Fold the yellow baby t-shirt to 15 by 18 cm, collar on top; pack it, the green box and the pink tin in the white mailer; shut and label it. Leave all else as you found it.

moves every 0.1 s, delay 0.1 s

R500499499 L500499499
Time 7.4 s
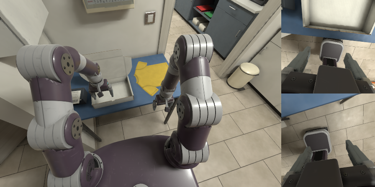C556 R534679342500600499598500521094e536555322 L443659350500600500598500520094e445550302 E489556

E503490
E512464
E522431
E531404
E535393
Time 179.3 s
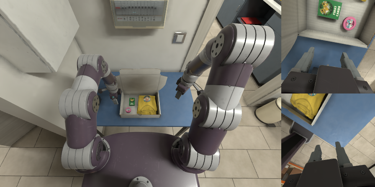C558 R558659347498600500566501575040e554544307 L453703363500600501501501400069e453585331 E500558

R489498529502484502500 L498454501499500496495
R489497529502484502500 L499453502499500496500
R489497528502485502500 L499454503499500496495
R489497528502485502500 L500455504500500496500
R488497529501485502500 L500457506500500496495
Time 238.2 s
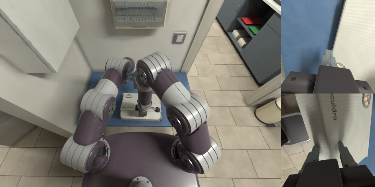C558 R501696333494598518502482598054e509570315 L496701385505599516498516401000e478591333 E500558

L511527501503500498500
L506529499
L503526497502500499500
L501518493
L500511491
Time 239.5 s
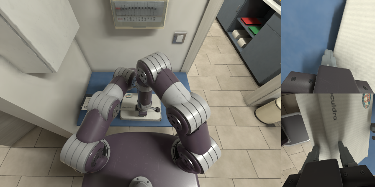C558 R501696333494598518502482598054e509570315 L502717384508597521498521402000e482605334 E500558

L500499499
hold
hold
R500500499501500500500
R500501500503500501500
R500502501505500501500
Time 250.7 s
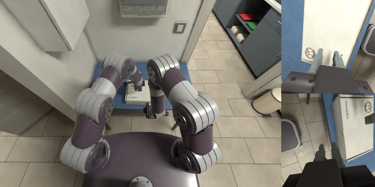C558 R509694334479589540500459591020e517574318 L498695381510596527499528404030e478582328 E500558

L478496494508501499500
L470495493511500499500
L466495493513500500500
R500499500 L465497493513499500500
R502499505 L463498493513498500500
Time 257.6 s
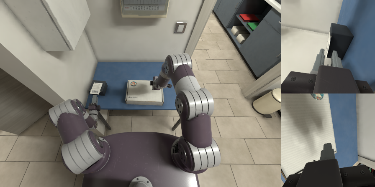C558 R524695394490581558501441581000e535585333 L409710372490500600500600500019e415641312 E500558

hold
hold
hold
L500498499
hold
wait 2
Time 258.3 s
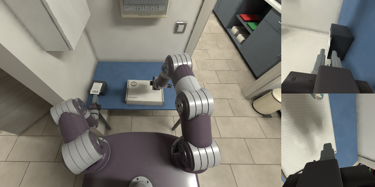C558 R524695394490581558501441581000e535585333 L410710373489500599500600500019e416641313 E500558

hold
hold
L502499499
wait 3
L500499500
L500499502
L500499504500500500497
L500499505
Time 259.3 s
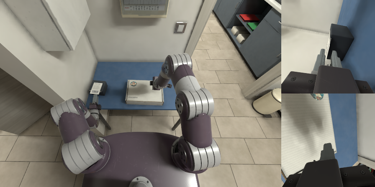C558 R524695394490581558501441581000e535585333 L410710374490500599500600500019e417641313 E500558

L500499505
L500499505
L501500504
L501500504
L500499505
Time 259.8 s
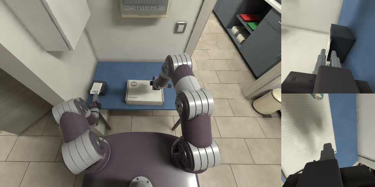C558 R524695394490581558501441581000e535585333 L409711376489500599500600500016e417642314 E500558

L500498505
L500498505500500500497
L500499504
L500499504
hold
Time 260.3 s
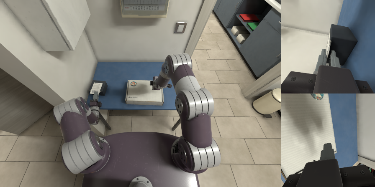C558 R524695394490581558501441581000e535585333 L409711380490500599500600500013e418642315 E500558

hold
hold
hold
L501499500501500501487
hold
L501499499500500500500
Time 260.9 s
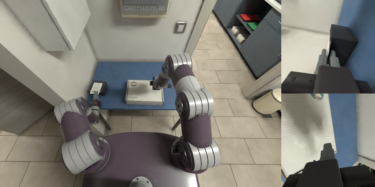C558 R524695394490581558501441581000e535585333 L409710381490499599500600501000e418643316 E500558

hold
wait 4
L501499499
L500498498
L500497497
L500495495
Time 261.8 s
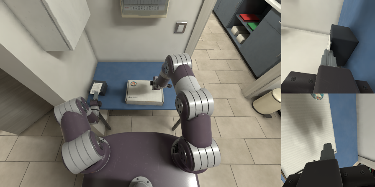C558 R524696394490581558501441581000e535585333 L409710380490500599500600500000e418642315 E500558

L501494494
L500494495
L500494496
L501494496
L501495496
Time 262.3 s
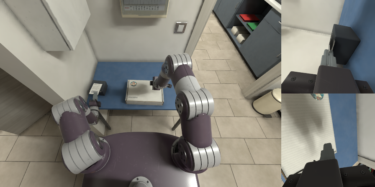C558 R524695394490581558501441581000e535585333 L409708378489500599500600500000e417639316 E500558

L500494496
L501494495
L501495495
L501494496
L501495497
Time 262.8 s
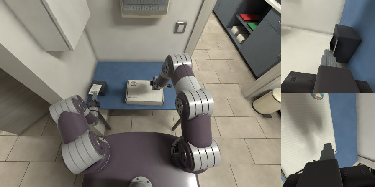C558 R524695394490581558501441581000e535585333 L409705376489500599500600500000e416637315 E500558

hold
L500498499
hold
hold
L501490497
R502499500 L502481495
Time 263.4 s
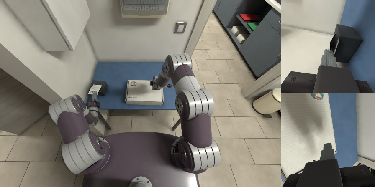C558 R524695394490581558501441581000e535585333 L409705376490500599500600500000e416636315 E500558

R503499500 L505476494
R504499501 L509475494
R504498501 L517479495
R504498501499500499500 L525484496499501500500
R504499501 L533487496
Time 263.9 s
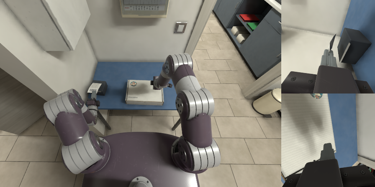C558 R525695395490581558501441581000e536585333 L413694373489500599500600500000e417625317 E500558

R503499501500501500500 L538489496500501500500
R504499501 L540492497500501500500
R504498501500500500500 L540495497
R503498501 L538497498500500500500
R503498501 L536498498499500499500
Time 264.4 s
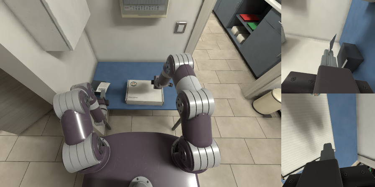C558 R527695396491581558501442582000e537585333 L434689371491503600500600497000e439620325 E500558

R503499500500501499500 L535499499499499499500
R503499500 L535499500
R503499501 L535499500499499500500
R504499501499500500500 L535499500499499500500
R503498501 L536499501499499500500
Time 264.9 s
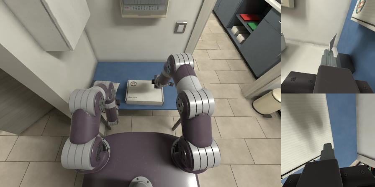C558 R528695397492581558501442582000e537585334 L451689372489505599501600496000e458619326 E500558

R503498501 L535499501499499500500
R503498501 L535499501499498499500
R502498501500500499500 L534499501
R502498501 L535499501499499500500
R502499501 L534499502499499500500
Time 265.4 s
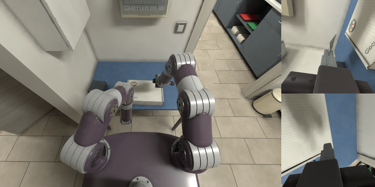C558 R530695398493582557501443582000e538585334 L472689373486506599501600494000e484617320 E500558

R503499501 L534500502498499500500
R503499501499501500500 L534500502
R503498501 L534500502499499500500
R502498500 L534500502
R502499500500500499500 L534501503499499499500
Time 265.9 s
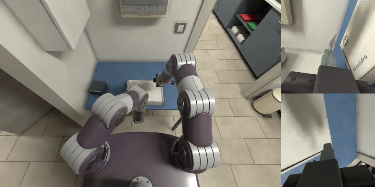C558 R531694399493583556501444583000e539585334 L491689375484508598501600492000e498616313 E500558

R502499501 L533501504
R502499501 L530502503
R501499501 L527502503499500500500
R501498500 L520501502
L513500501
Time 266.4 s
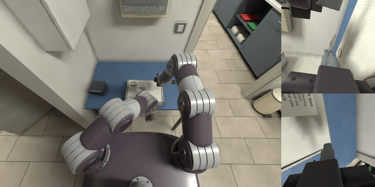C558 R532694400494583556501444583000e539585334 L506691377483509598502600491000e505618309 E500558

L507500500
R499499499
hold
hold
hold
hold
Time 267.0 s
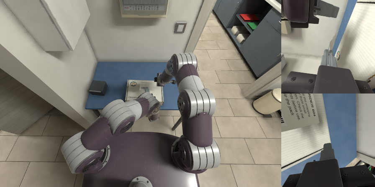C558 R533694400494583556501444583000e540585334 L510691377483510598502600490000e506619308 E500558

R498499499 L497499500
R497499499
hold
hold
hold
R495498499 L500502500
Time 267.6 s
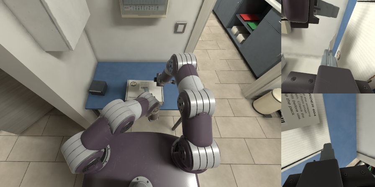C558 R532694400494583556501444583000e539585334 L509691378483510598502600490000e506619309 E500558

R490499499 L500506501499500500500
R485499500499500501500 L500509503498500499500
R482499499499500502500 L500511504498500499500
R481500499 L500513503498500500500
R482500499500500502500 L500512502498500500500
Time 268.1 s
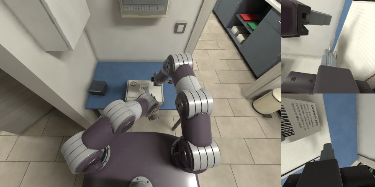C558 R526694400492583555502445583000e536585334 L510696380483512598502599488000e506622309 E500558

R482500499 L501511501498500499500
R484500499500500502500 L501511501498500499500
R484500499 L500510500498500499500
R485501498499499501500 L499510499498501500500
R486503498499499501500 L499509499
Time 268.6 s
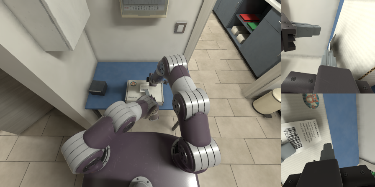C558 R516695400490583554503446584000e530587334 L510703381483516597503599484000e505628310 E500558

R487505498499500501500 L499509497499500500500
R488507499499501500500 L500508496
R489509499499501499500 L500507496499500499500
R489512498499500499500 L499506496498500499500
R491514498499500499500 L499506496
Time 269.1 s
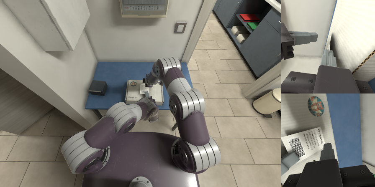C558 R510700399490584553503447585000e526592335 L510708379483518597504598482000e505631309 E500558

R492513498 L499506496
R493512499 L500504497499500500500
R495510499499500499500 L500502498
R496507499
hold
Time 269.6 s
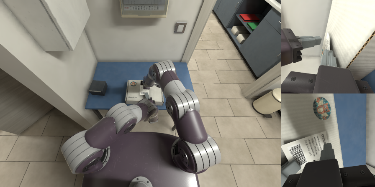C558 R507707399492585551503449586000e523597336 L510710378483520596504598481000e505633308 E500558

L500499499
hold
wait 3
R500500500
R500502501501500501500
R500503503
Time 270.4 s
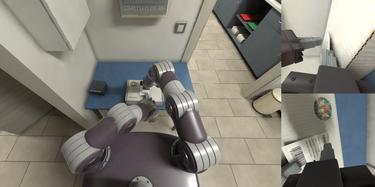C558 R507707400492585552503449586000e523599336 L510710378483520597504598481000e505633308 E500558

R500502503502500501500
R500502503502500501500
R500502503501499501500
R500503503501499501500
R500503503502500502500
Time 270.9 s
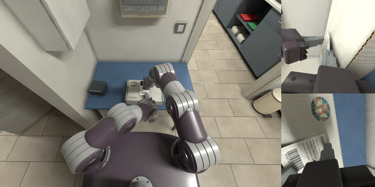C558 R507709401490584553503447585000e524601336 L510710378483520597504598481000e505633308 E500558

R500502503
R500502501
R500502499
R500502499
R499502499
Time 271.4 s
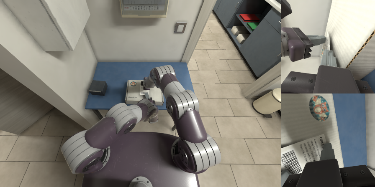C558 R507711403488583555504446584000e525604336 L510710378483520597504598481000e505633308 E500558

R499502499
R500499499
hold
hold
R499499499
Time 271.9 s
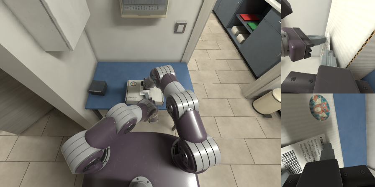C558 R507711403488583555504446584000e525604336 L510710378483520597504598481000e505633308 E500558

hold
hold
R499500499 L500498499500500500512
L500496499
L499496499
L499497499
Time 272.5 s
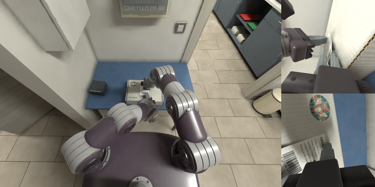C558 R507712403488583555504446584000e525604336 L510709378483520596504598481012e505632308 E500558

L500497499
hold
L500499497
L500499495
L500499493
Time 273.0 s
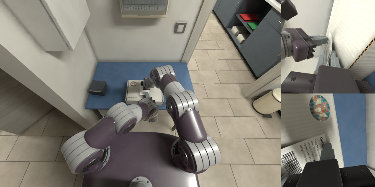C558 R507712403488583555504446584000e524604336 L510709378483520596504598480012e506631308 E500558

L500498491
L501498489
L502498488
L502499487
L502499487
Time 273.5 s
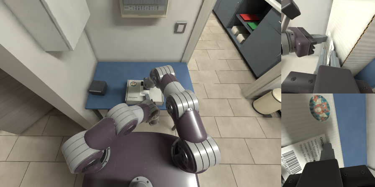C558 R507712403488583555504446584000e524604336 L511708373483520596504598480012e507630306 E500558

L501499489
L500499492
L500499496
hold
hold
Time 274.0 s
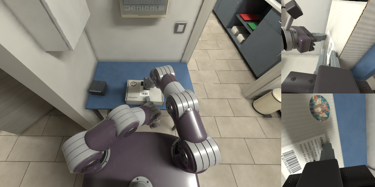C558 R507712403488583555504446584000e524604336 L512708369483520597504598481012e509630303 E500558

hold
R499499499500499500500 L492495497500500500503
R499498498 L483491494500500500510
R500497497 L474488494
R500497496 L467486494499500500510
R499498496 L463486496498501500500
